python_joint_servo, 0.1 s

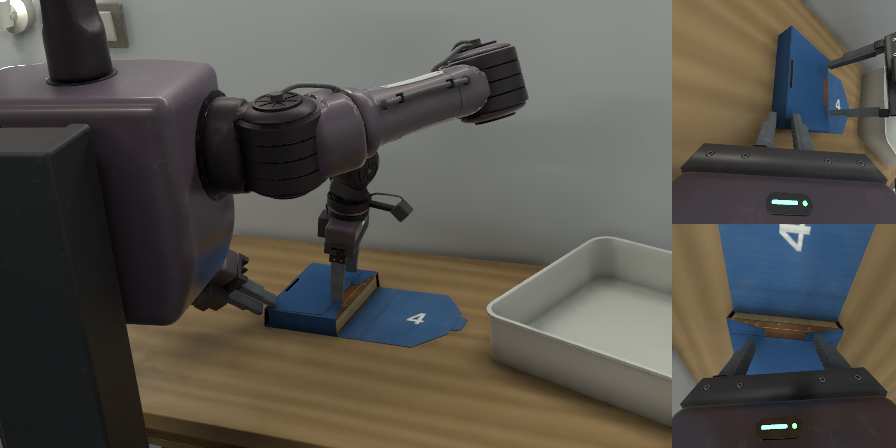R joints 93 45 -112 104 -62 0 57, 470 -163 58, 5 16 -99, -100 0 -5, 85. L joints 35 44 -79 119 -12 -39 -71, 410 -40 39, 49 -57 -66, -14 -80 59, 22. Torso joints 757. Base. Camera -987 -602 802, 88 27 -39, 25 -96 -9
right.servo_j([1.630, 0.794, -1.947, 1.813, -1.074, 0.001, 0.994])
right.gripper.move(0.085)
left.servo_j([0.614, 0.766, -1.380, 2.076, -0.218, -0.689, -1.247])
left.gripper.move(0.022)
torso.move(0.757)
base.move(0.000, 0.000, 0.000)

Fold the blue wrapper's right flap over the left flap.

right.servo_j([1.661, 0.820, -1.977, 1.836, -1.090, -0.016, 0.845])
left.servo_j([0.615, 0.760, -1.382, 2.067, -0.228, -0.699, -1.245])
left.gripper.move(0.020)
